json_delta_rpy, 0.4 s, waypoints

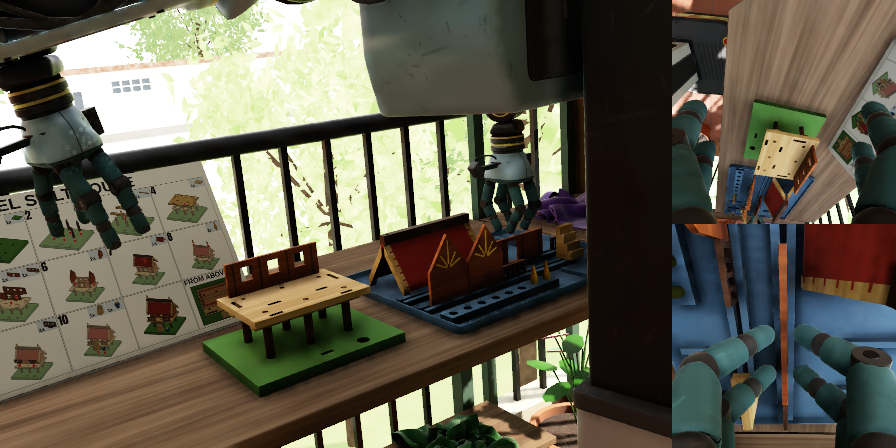R 359 -458 92, 0 0 -100, 98 -19 0, 13, tips 18 -15 131, 19 15 131, -19 15 131, -19 -14 131. L 423 276 258, 2 -21 -98, 100 7 0, 112, tips 19 66 131, 19 -66 131, -19 -66 131, -19 66 131. Base. Camera -298 556 398, 73 -65 -23, -68 -73 -11

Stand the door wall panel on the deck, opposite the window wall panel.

{"right": {"position": {"x": 0.1, "y": -1.1, "z": -28.5}, "rotation": {"roll": -0.6, "pitch": -0.4, "yaw": 0.0}, "thumb": {"thumb_x": 0.0, "thumb_y": 0.8, "thumb_z": -0.1}, "index": {"index_x": 0.0, "index_y": -0.1, "index_z": -0.1}, "middle": {"middle_x": 0.0, "middle_y": -0.4, "middle_z": -0.1}, "ring": {"ring_x": 0.0, "ring_y": -0.1, "ring_z": 0.0}}, "left": {"position": {"x": 0.0, "y": 0.1, "z": -0.1}, "rotation": {"roll": 0.0, "pitch": -0.1, "yaw": 0.0}, "grip": 0.99, "index": {"index_x": 0.0, "index_y": -0.3, "index_z": 0.0}, "middle": {"middle_x": 0.0, "middle_y": -0.3, "middle_z": 0.1}, "ring": {"ring_x": 0.0, "ring_y": 0.7, "ring_z": -0.1}}, "base": {"forward": -0.1, "left": 0.1, "turn_left": 0.0}}
